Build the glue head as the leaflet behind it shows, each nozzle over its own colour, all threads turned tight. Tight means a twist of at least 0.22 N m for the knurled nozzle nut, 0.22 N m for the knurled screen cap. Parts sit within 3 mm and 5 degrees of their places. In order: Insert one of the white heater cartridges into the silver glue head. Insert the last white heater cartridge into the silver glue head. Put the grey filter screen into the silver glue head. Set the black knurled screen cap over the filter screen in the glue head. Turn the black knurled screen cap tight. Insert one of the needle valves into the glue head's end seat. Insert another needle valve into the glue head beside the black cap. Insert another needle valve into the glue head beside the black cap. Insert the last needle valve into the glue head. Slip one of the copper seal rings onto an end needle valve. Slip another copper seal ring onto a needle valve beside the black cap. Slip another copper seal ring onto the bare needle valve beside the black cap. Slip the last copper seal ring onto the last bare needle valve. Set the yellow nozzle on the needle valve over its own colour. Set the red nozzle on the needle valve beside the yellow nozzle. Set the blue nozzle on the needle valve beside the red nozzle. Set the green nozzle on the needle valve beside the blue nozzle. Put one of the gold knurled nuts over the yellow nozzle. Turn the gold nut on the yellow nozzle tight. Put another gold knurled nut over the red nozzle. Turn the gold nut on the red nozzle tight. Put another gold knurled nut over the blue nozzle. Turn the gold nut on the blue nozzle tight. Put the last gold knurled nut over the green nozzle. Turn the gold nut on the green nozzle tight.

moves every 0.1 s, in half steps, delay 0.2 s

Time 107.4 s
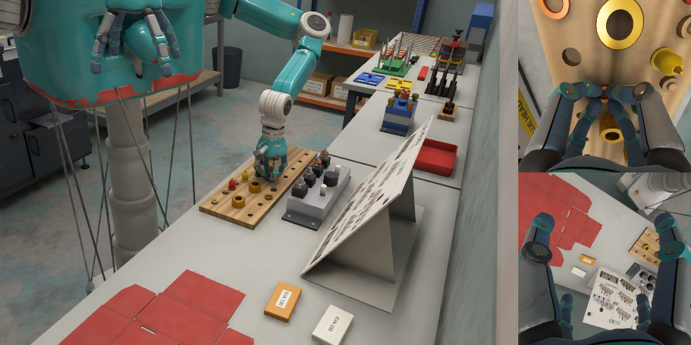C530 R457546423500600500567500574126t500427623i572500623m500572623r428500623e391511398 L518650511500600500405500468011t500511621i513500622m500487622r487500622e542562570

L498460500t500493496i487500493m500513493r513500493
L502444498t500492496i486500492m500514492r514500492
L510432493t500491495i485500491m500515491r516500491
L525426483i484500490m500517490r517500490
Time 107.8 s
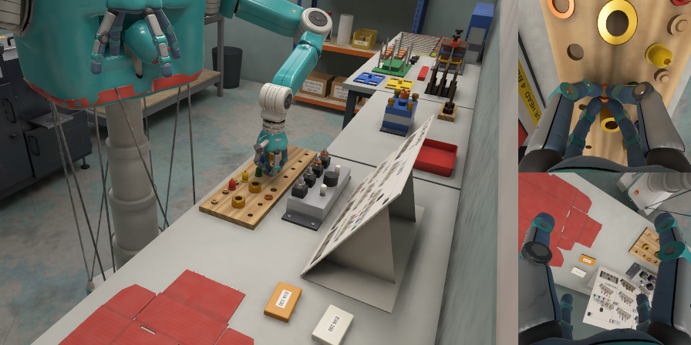C530 R457546423500600500567500574126t500427623i572500623m500572623r428500623e391511398 L518644511500600500405500468011t500511621i513500622m500487622r487500622e543560571

L542428470t500490494i482500489m500518489r518500489
L558438461t500489493i481500488m500519488r519500488
L566448456i480500487m500520487r520500487
L568460454t500487492i479500486m500521486r521500486
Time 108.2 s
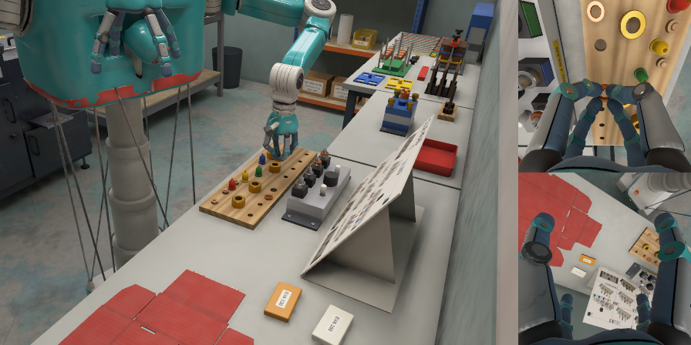C530 R457546423500600500567500574126t500427623i572500623m500572623r428500623e391511398 L527628505500600500405500468010t500511621i513500622m500487622r487500622e545549570

L564474454i478500485m500522485r522500485
L552492463t500486491i477500484m500523484r523500484
L535510478t500485490i476500483m500524483r524500483
L517516489
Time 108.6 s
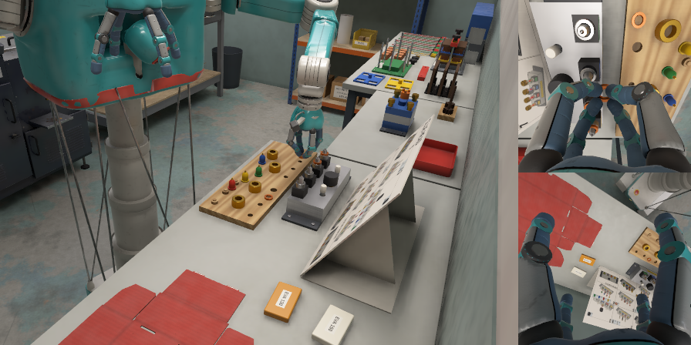C530 R457546423500600500567500574126t500427623i572500623m500572623r428500623e391511398 L540623496500600500405500467010t500511621i513500622m500487622r487500622e545547564

hold
L500500500
hold
hold
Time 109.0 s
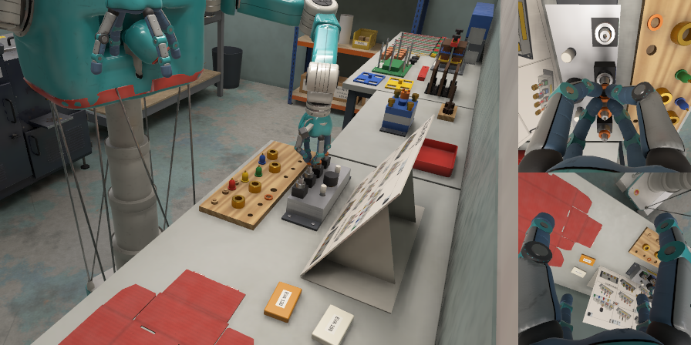C530 R457546423500600500567500574126t500427623i572500623m500572623r428500623e391511398 L543626494500600500405500468010t500511621i513500622m500487622r487500622e545548562

L498504502
L498510500498498500500
L498518500
L498522502500500500500
L498522502
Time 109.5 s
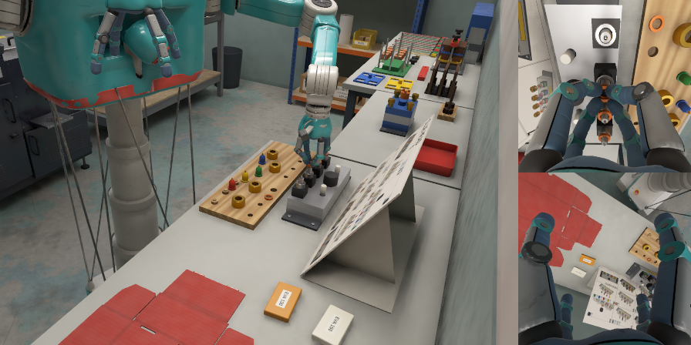C530 R457546423500600500567500574126t500427623i572500623m500572623r428500623e391511398 L543628494500600500406500467010t500511621i513500622m500487622r487500622e545550562

L500518500
hold
L498500502
L498498502
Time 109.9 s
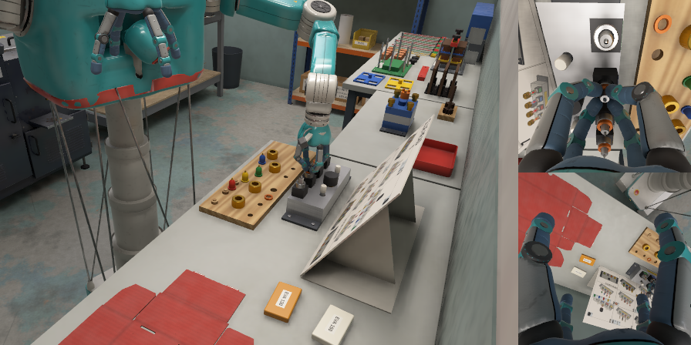C530 R457546423500600500567500574126t500427623i572500623m500572623r428500623e391511398 L543632494500600500406500467010t500511621i513500622m500487622r487500622e544552562

hold
Li476500484m500524484r524500484
Lt500491494i483500489m500517489r517500489
Lt500502499i497500497m500503497r503500497
Lt500510502i508500501m500492501r493500501
L498494500t500511503i510500502m500490502r491500502
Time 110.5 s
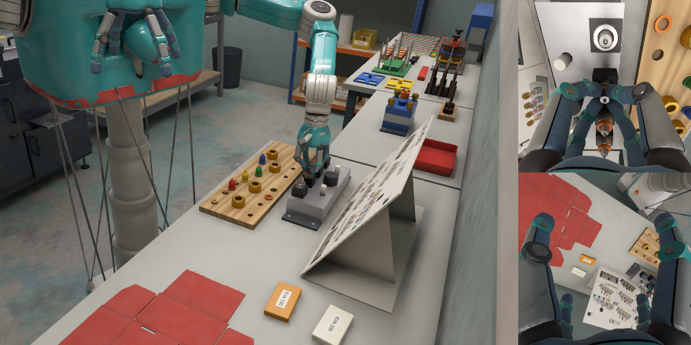C530 R457546423500600500567500574126t500427623i572500623m500572623r428500623e391511398 L543632494500600500406500467010t500511621i513500622m500487622r487500622e544552562

L498478500t500511503i510500503r490500503
L498460500t500505501i506500501r494500501
L490450499500502500500t500501500i502500500r498500500
L478450495500504500500
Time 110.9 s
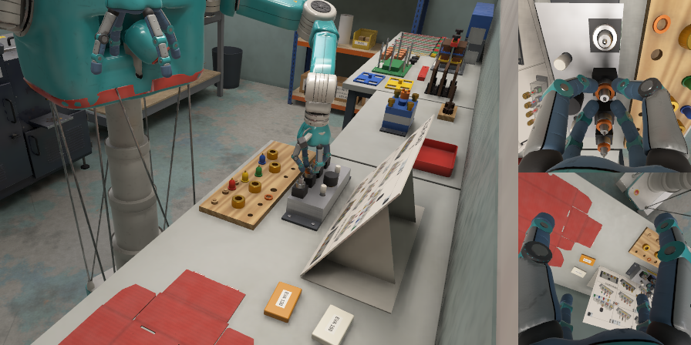C530 R457546423500600500567500574126t500427623i572500623m500572623r428500623e391511398 L543631494500600500406500467028t500521623i520500623m500480623r480500623e544551562

L459474490500508500500
L441506487500510500500
L429536484500512500500
L425554482500512500500
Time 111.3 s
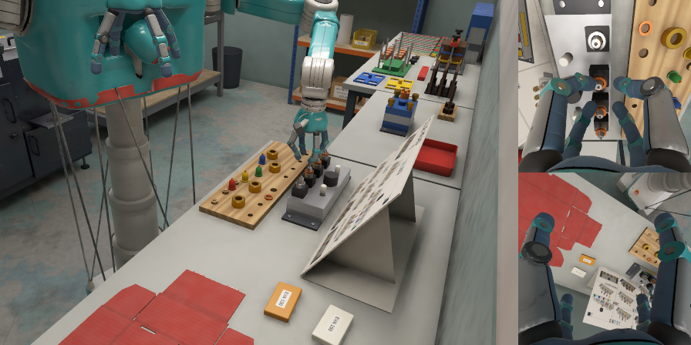C530 R457546423500600500567500574126t500427623i572500623m500572623r428500623e391511398 L538623493500600500405500470031t500522623i522500623m500478623r478500623e545547562

L429564484500510500500
L439566487500510500500
L457556490500508500500
L476542495500506500500e489522485
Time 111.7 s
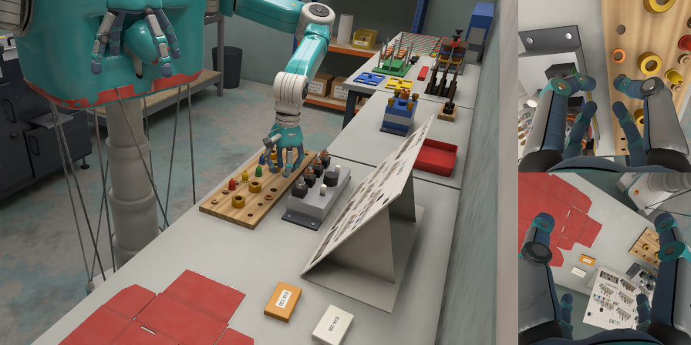C530 R457546423500600500567500574126t500427623i572500623m500572623r428500623e391511398 L521635489500600500402500479031t500522623i522500623m500478623r478500623e541557553

L490522499
L496506500
hold
hold
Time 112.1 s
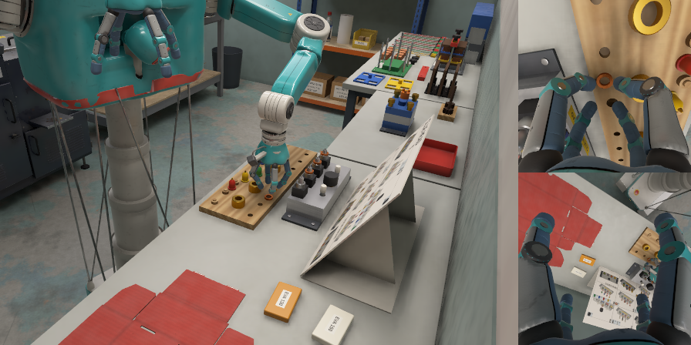C530 R457546423500600500567500574126t500427623i572500623m500572623r428500623e391511398 L517643488500600500402500483031t500522623i522500623m500478623r478500623e539560550

L498512502
L500530502
L500536502
L498530502498500500500
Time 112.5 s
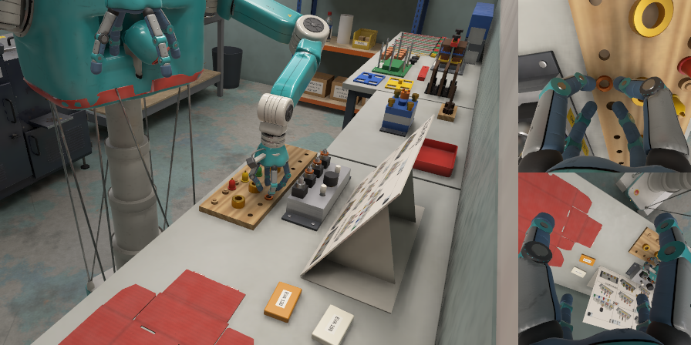C530 R457546423500600500567500574126t500427623i572500623m500572623r428500623e391511398 L517645488500600500402500483031t500522623i522500623m500478623r478500623e539561550

L498516500
hold
Lt500495500i495500500m500505500r504500500
hold
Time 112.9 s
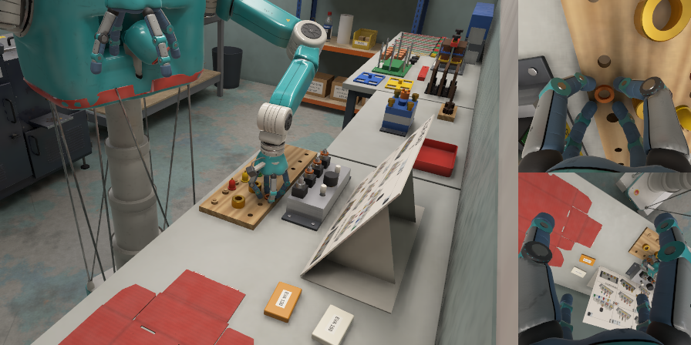C530 R457546423501600500567500574126t500427623i572500623m500572623r428500623e391511398 L517650488500600499402500483031t500522623i522500623m500478623r478500623e537565549

Lt500495500r505500500
Lt500495500i495500500m500505500r505500500
Lt500495500i495500500m500505500r505500500
Lt500495500i495500500m500505500r505500500
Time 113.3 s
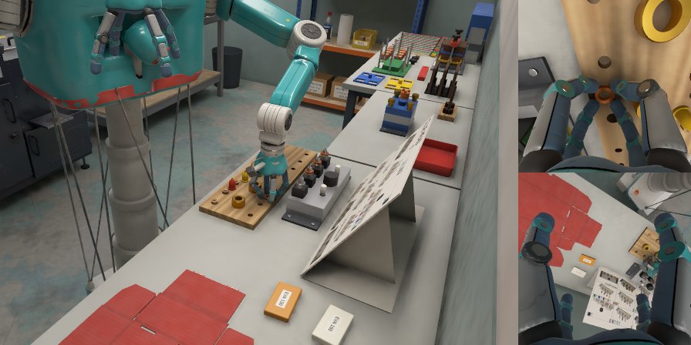C530 R457546423500600500567500574126t500427623i572500623m500572623r428500623e391511398 L517650487500600499402500483023t500518623i518500623m500482623r482500623e537565549

Lt500498499i498500499m500502499r502500499
Lt500494496i491500495m500509495r509500495
hold
Li492500496r508500496
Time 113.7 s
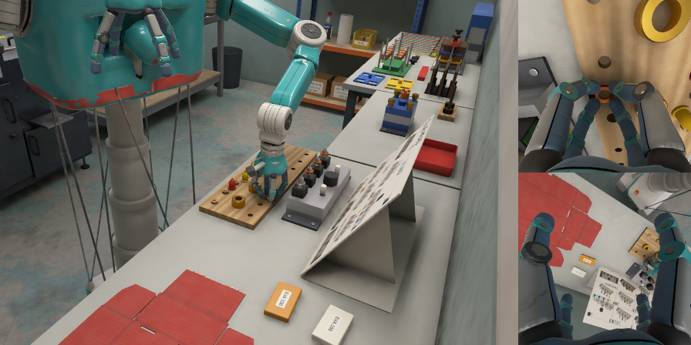C530 R457546423500600500567500574126t500427623i572500623m500572623r428500623e391511398 L517650487500600499402500483019t500515624i516500624m500483624r484500623e537565549

Lt500496498i494500497m500507497
Lt500498499i494500497m500507497r507500497
Lt500497499i492500496m500508496r508500496
Lt500496499i491500496m500510496r510500496
L500500504t500495498i490500495m500511495r511500495
L500496504i489500494m500512494r512500494
